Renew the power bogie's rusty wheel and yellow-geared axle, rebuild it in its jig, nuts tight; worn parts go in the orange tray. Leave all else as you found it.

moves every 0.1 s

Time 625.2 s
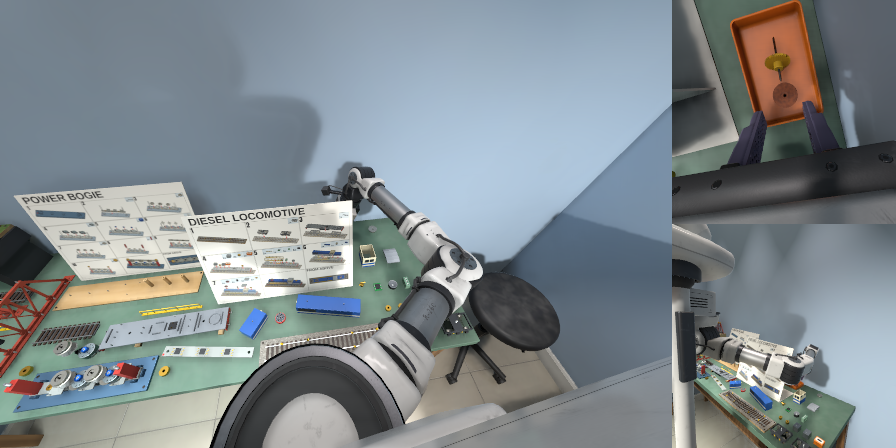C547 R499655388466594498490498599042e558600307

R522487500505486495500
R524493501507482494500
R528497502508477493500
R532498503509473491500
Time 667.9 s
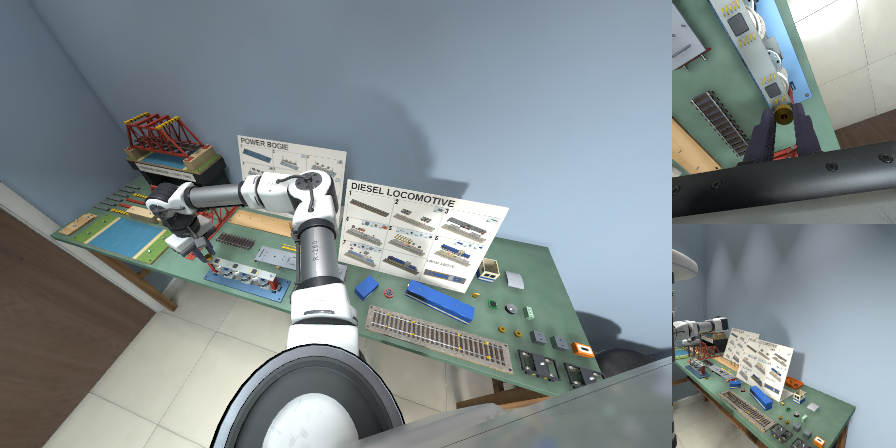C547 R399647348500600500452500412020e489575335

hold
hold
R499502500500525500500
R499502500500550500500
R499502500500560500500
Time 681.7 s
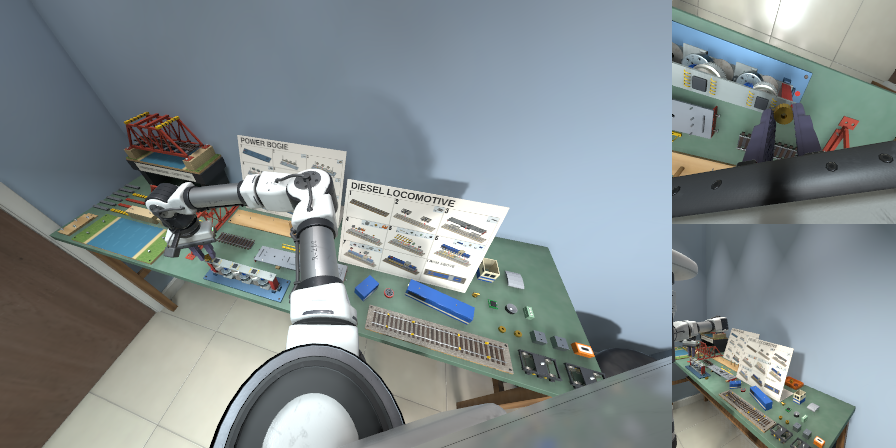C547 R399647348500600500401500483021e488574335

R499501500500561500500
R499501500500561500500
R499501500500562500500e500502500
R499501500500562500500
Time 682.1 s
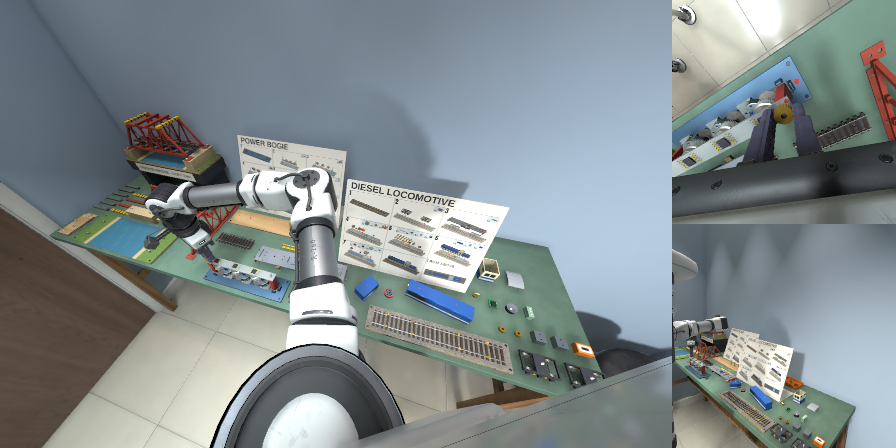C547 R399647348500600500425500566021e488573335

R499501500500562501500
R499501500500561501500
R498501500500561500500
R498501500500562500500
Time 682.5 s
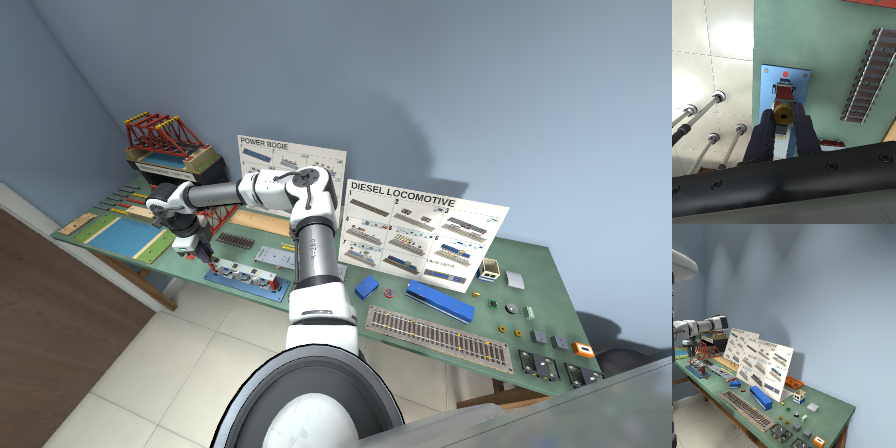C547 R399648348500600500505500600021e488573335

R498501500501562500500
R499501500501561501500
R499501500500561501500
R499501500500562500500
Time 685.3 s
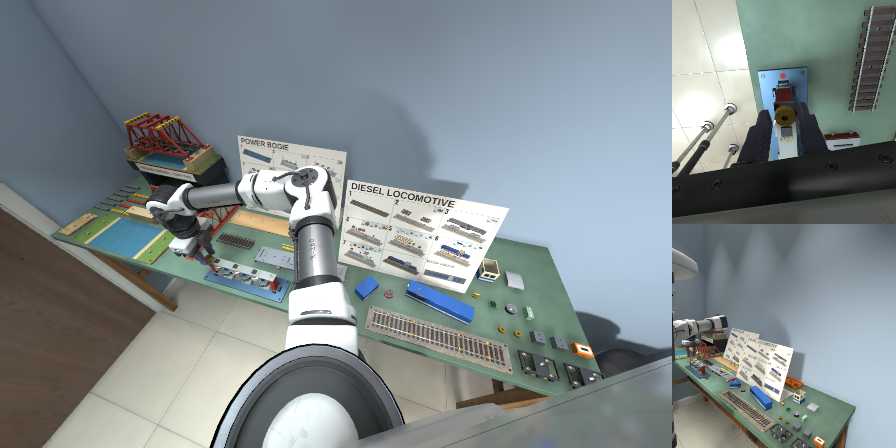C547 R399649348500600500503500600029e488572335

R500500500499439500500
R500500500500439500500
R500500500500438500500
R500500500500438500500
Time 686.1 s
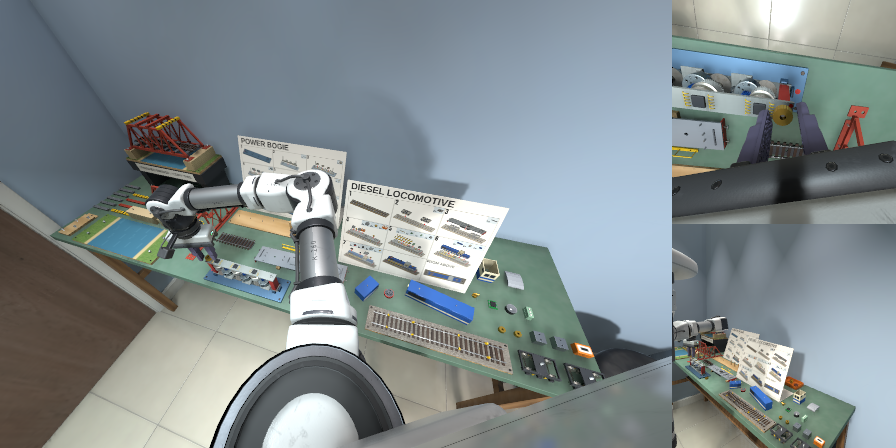C547 R399648348500600500402500481029e488575335

R500500500500439500500
R500500500500439500500
R500500500500443500487
R500500500500463500500
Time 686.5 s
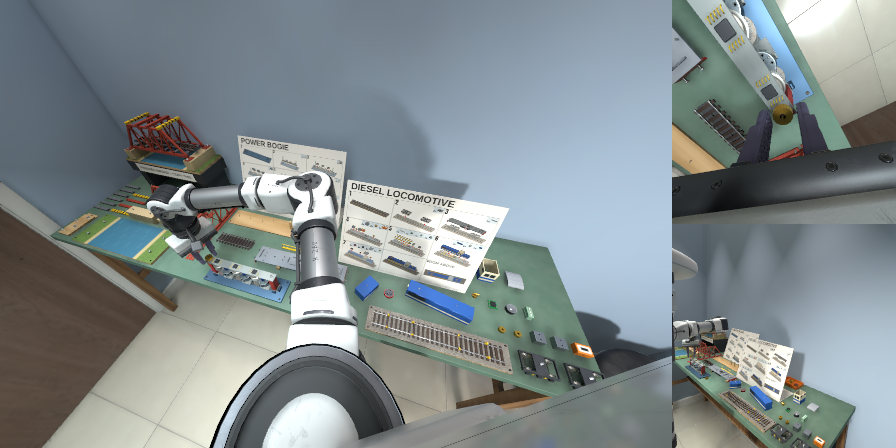C547 R399648348499600500448500415029e489576335

hold
hold
R500500500500500500500
hold
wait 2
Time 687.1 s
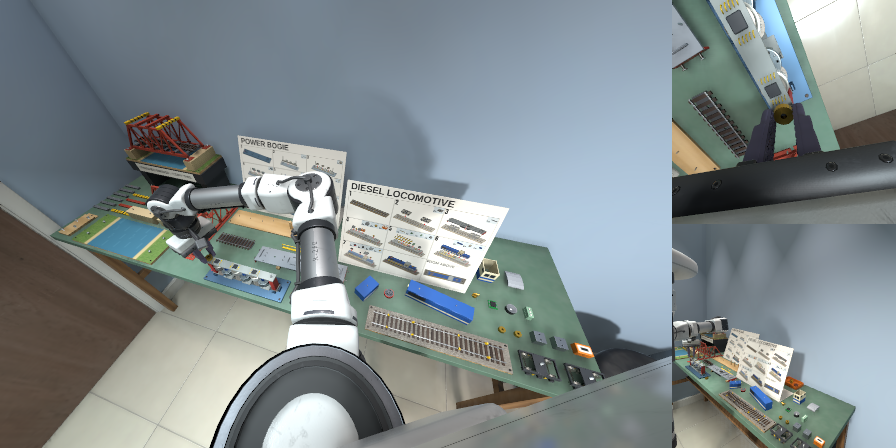C547 R399648348499600500453499412020e489576335

R500500500500525500500
R500500500500550500500
R500500500500560500500e499500500
R500500500500561500500
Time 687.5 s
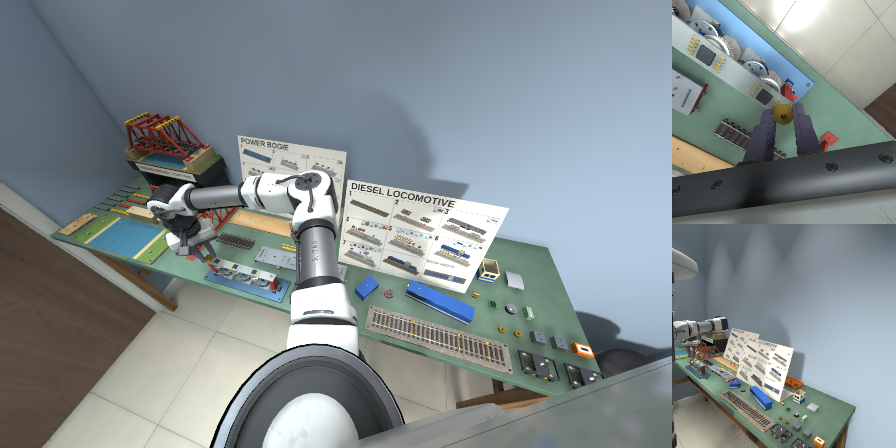C547 R399648348499600500413499451020e489575335

R500500500500562500500
R500501500500562500500
R499501499500561500500
R499500499499561500500
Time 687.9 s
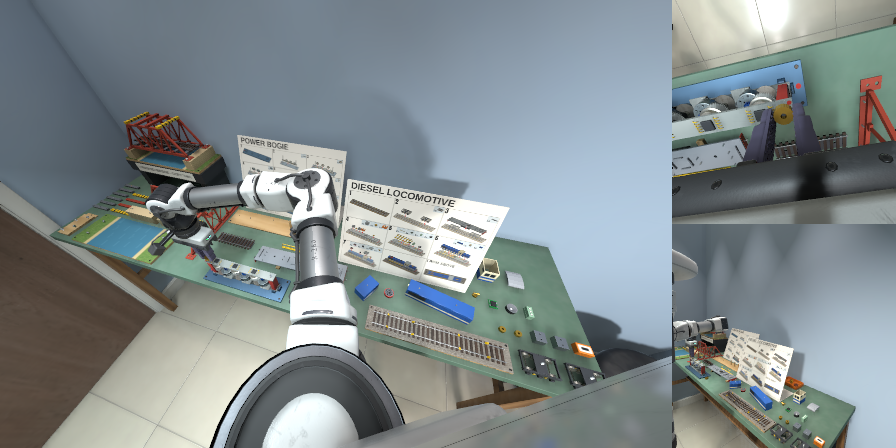C547 R399648348500600500404500527020e488574335

R499500500499561500500
R499501500500562500500
R498500500501562500500e499501500
R498500500501561501500
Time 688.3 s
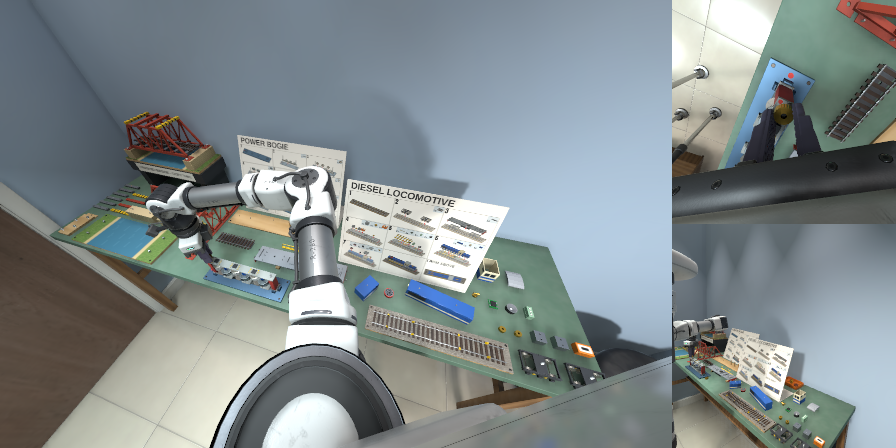C547 R399648348501600500472500596020e488573335

R498500500500561501500
R498501500500562501500
R498501500500562501500
R498501501501561501500
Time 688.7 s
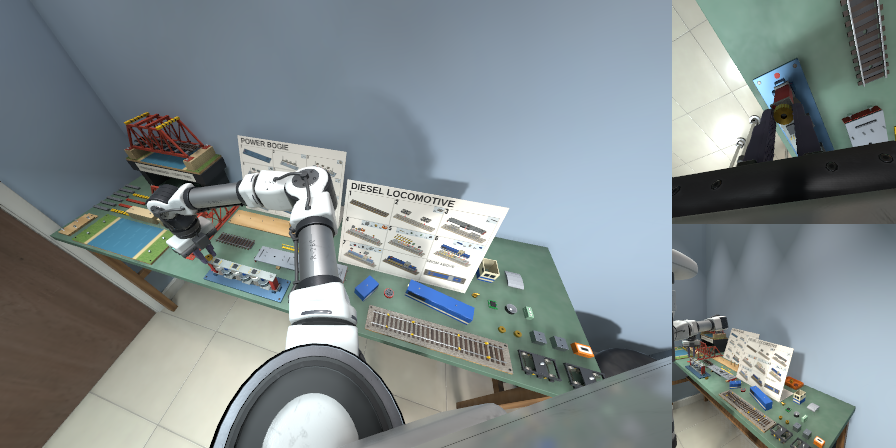C547 R399648348500600500548500588020e488573335

R498501501501561500500
R498501501500562500500
R499501501500562500500
R499501501501562500500
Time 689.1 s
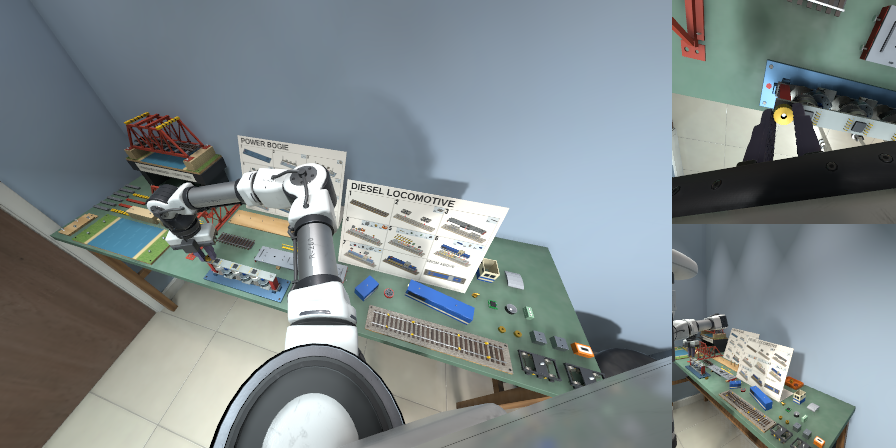C547 R399649348500600499600500506020e487571335

R499501501501561500500
R499501501500561500500
R499501501500562500500
R499501501500558500510
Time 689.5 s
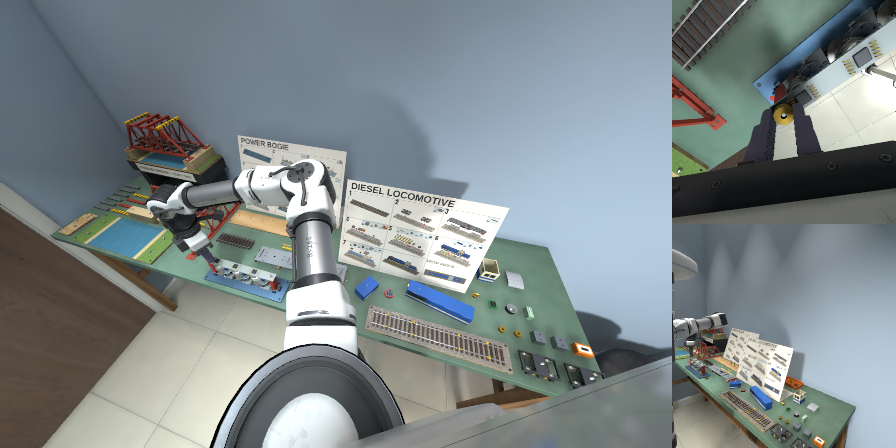C547 R399649348500600500567500426020e487568335

R500501501500537500508
hold
R500501500
hold
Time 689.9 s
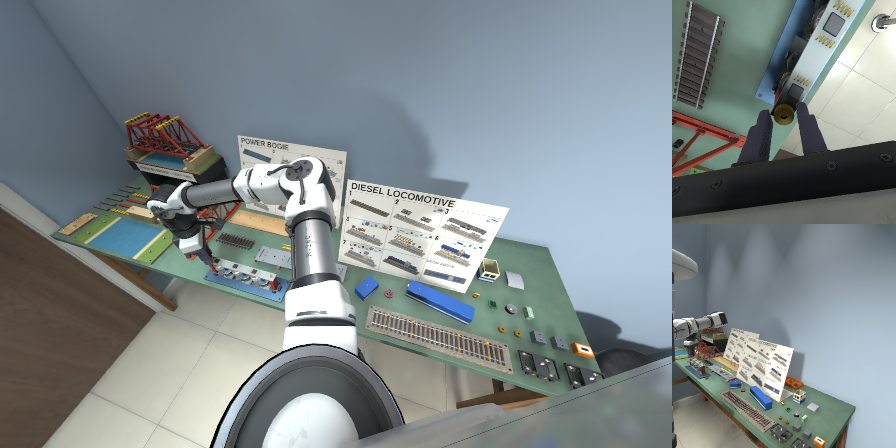C547 R399649348500600500540500408028e487567334

hold
R500499500500496500500
R500499500500475500500
R500500500500453500500
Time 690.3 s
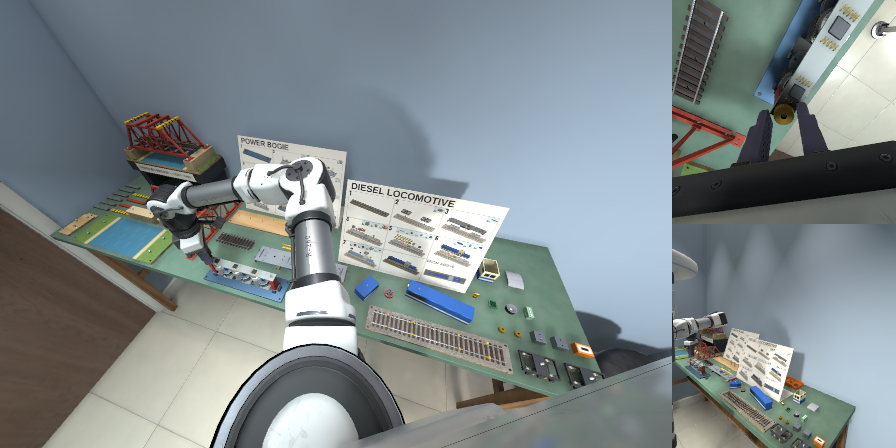C547 R399649348500600500553500415028e487568334

R500500500500442500500
R500500500500439500500
R500500501500438501500
R500500500500439501500
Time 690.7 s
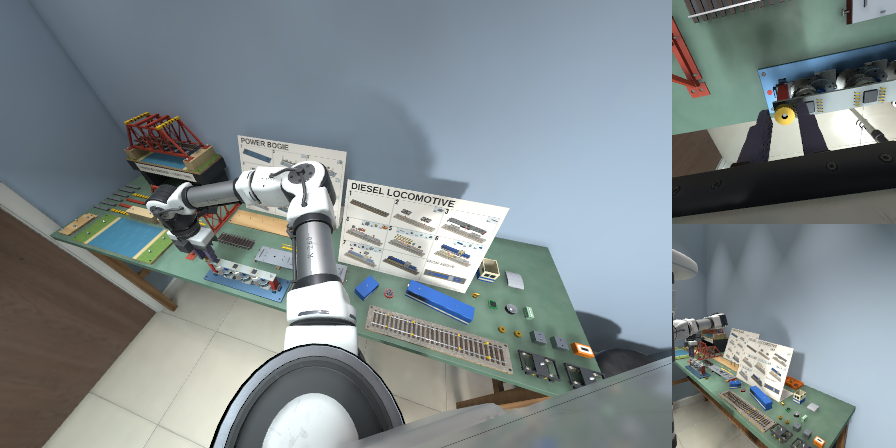C547 R399649348500600500599500486028e487570335

R500500500500439500500
R500500500500439500500
R500500500500439500500
R500500500500439500500
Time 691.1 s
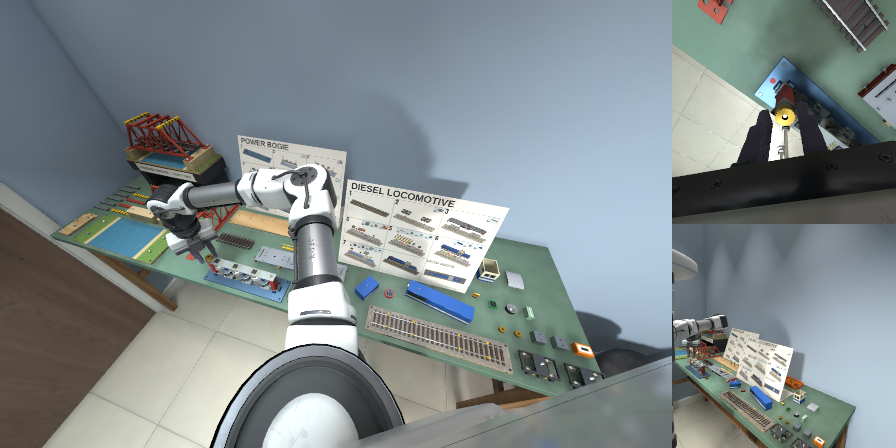C547 R399649348500600500574500568028e488572335

R500500500500438500500
R500501500500438500500
R500501500500439500500
R500500500500439500500
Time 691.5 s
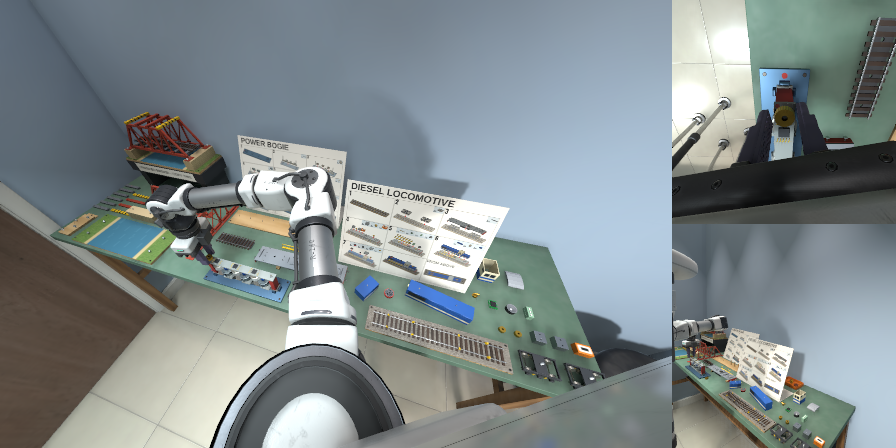C547 R399649348500600500493500600028e488573335

R500499500500439500500
R500500500500439500500
R500500500500439500500
R500500500499439500500
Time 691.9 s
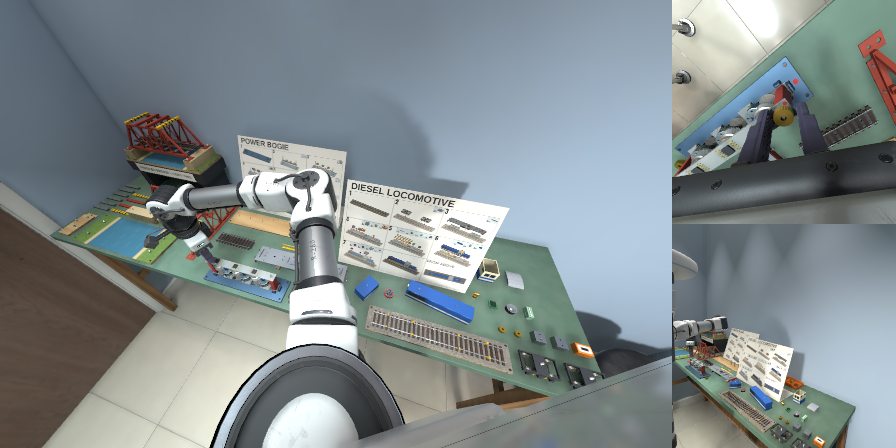C547 R399649348500600500418500557028e488574335

R500500500499439500500
R500500500500438500500
R500500500500438500500
R500500500500443500471
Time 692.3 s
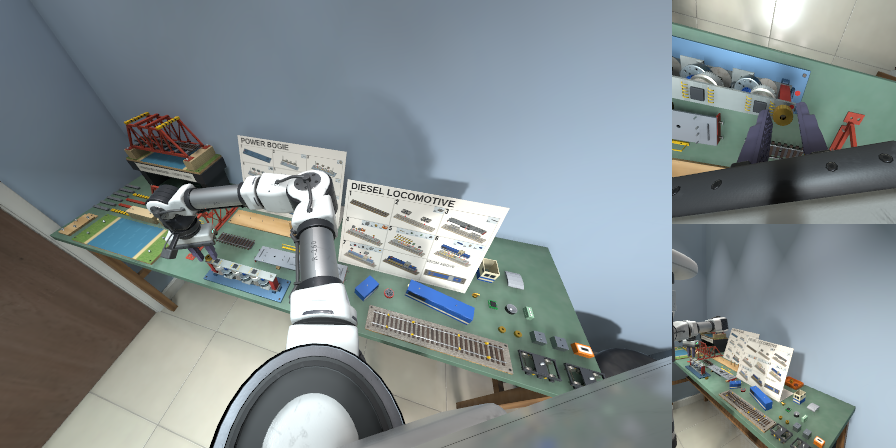C547 R399649348500600500404500471028e488575335

R500500500500464500500
R500500500500486500500
hold
hold
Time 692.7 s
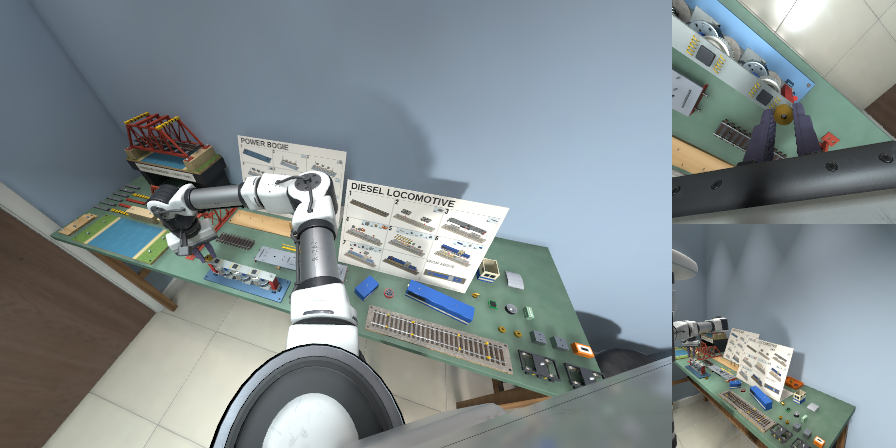C547 R399649348500600500418500442020e488575335

hold
R500500500500523500500
R500500500500546500500
R500500500500555500500
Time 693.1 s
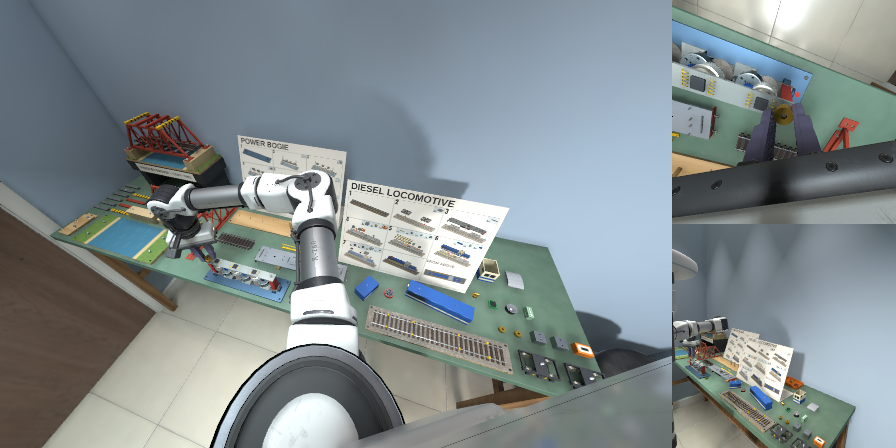C547 R399649348499600500402499481020e488575335

R499500500500556500500
R499500500500556500500
R499500500500556500500e499502500
R499500500500556500500
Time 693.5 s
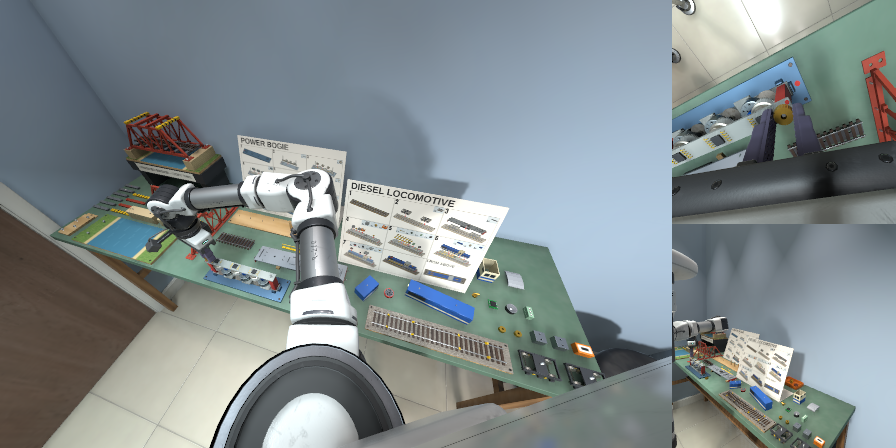C547 R399648348499600500419500558020e488574335

R499500500500556500500
R499500500500556500500
R498500500500556500500
R498500500500556500500
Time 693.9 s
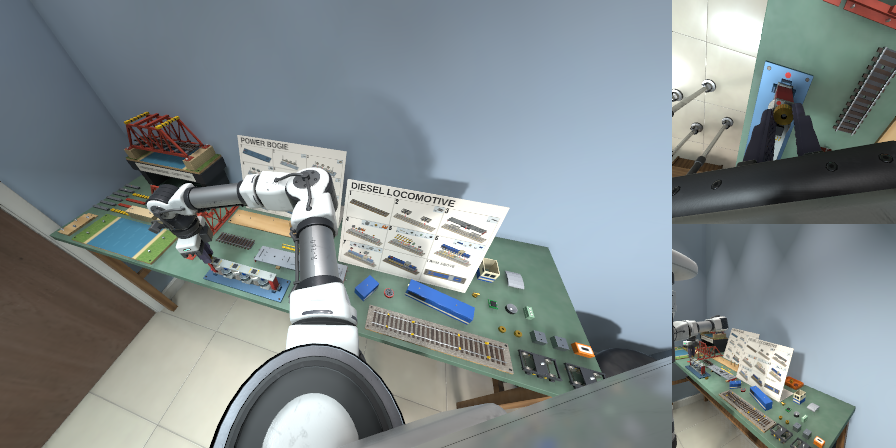C547 R399648348500600500487500599020e488574335

R498500500500556500500
R498500500500556501500
R498500500500557501500
R498500500500557500500
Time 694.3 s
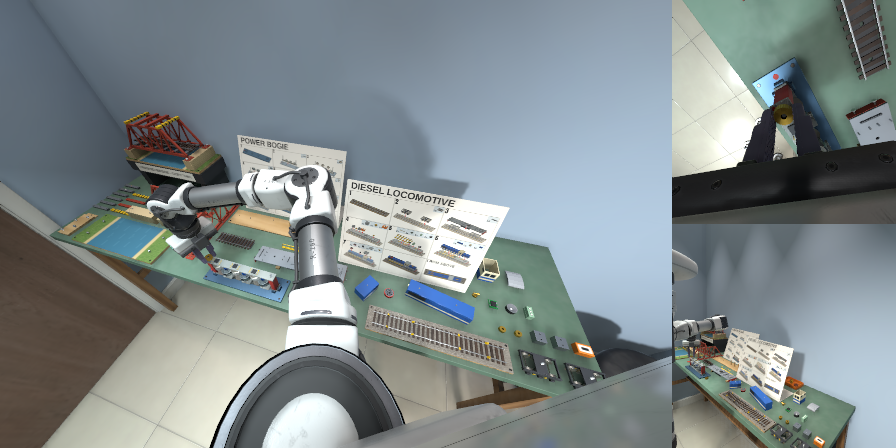C547 R399648348500600500564500577020e488572335

R498500500500556500500
R499500501501556500500
R499500501501556500500
R499500501501556500500
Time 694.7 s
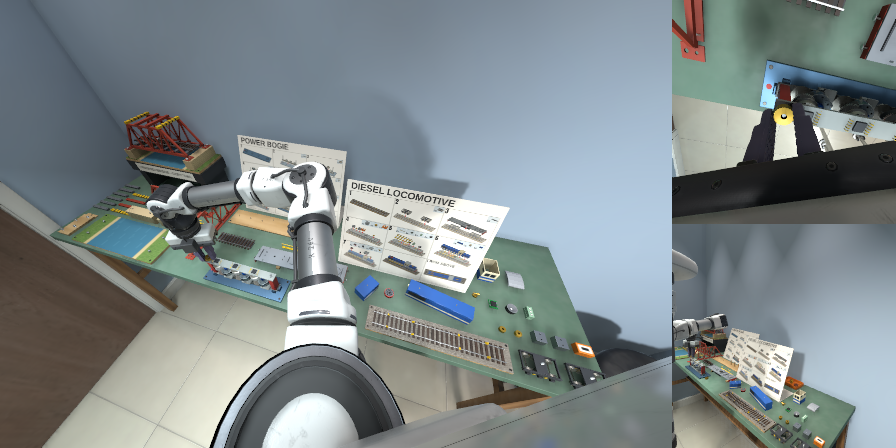C547 R399648348500600500600500506020e487570335

R499500501500556500500
R499500501500556500500
R499500501500554500500
R499500500501542500500
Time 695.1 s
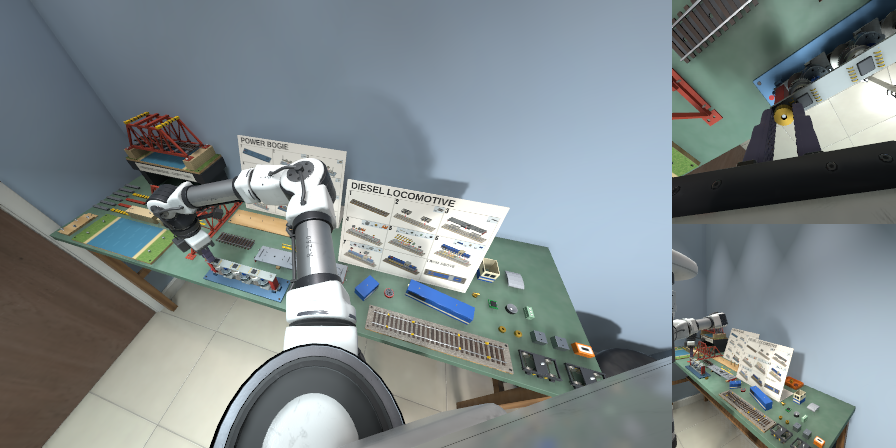C547 R399648348500600500581500441021e487568335

R500500500500494500500
hold
hold
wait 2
R500500500500499500510
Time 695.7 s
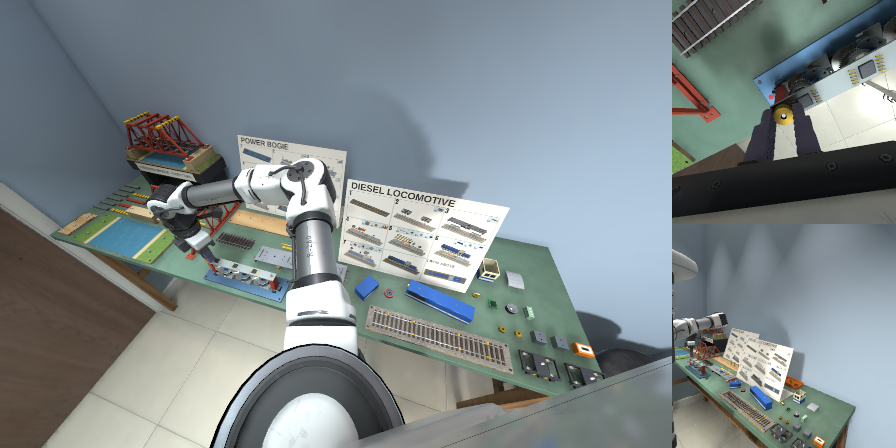C547 R399648348500600500583500445020e487568335

hold
hold
hold
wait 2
R500494500
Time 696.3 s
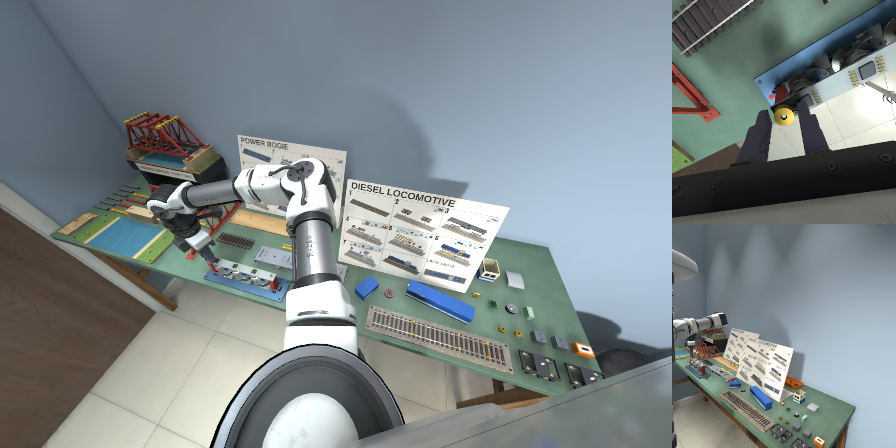C547 R399648348500600500584500445030e487568335

R501486500500499500500
R507479498500494500500
R514477496500489500500
R521482494500484500500
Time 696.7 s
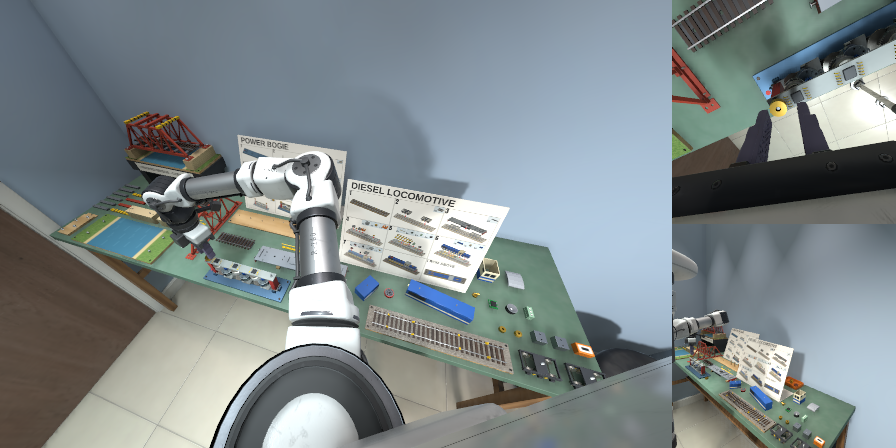C547 R402641347500600500588500453030e491564334

R526490492500480500500
R530496491500476500500
R533498490500473500500
R537500489499470500500
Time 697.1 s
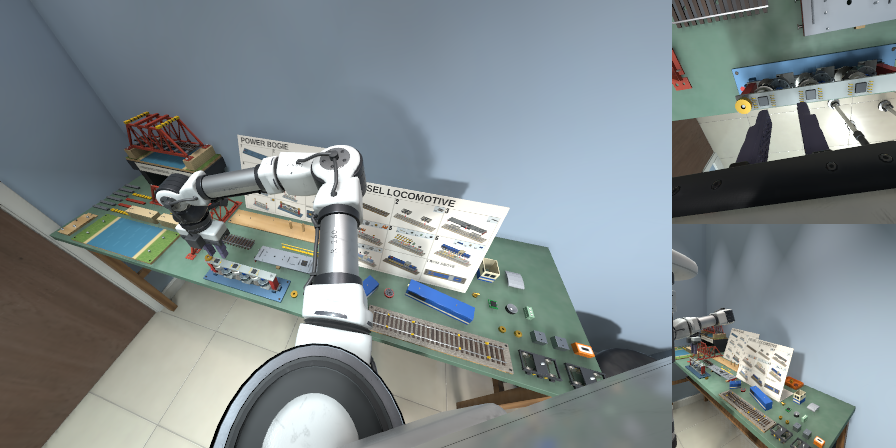C547 R414638343499600500599501485030e504561334

R541500488499468499500
R542500487500467499500
R542500487500466500500
R542501487499466500500
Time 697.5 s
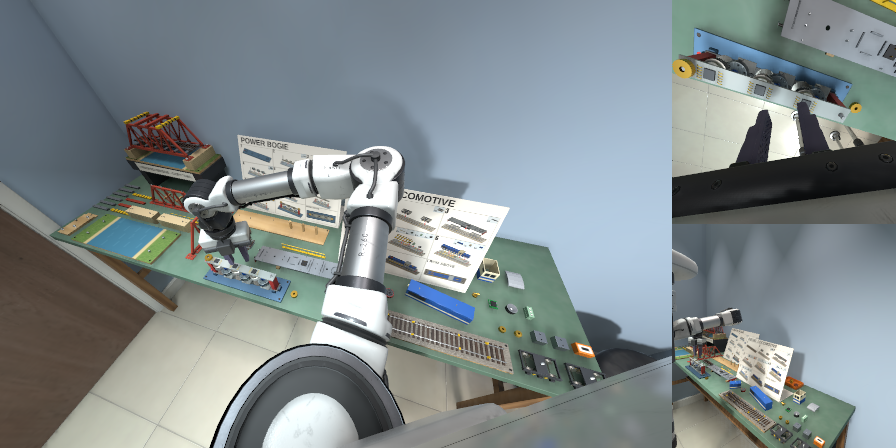C547 R432638338499600500595500532030e521560330

R542501487499466500500
R542500487500466500500
R542500487500466499500
R541500488499467499500
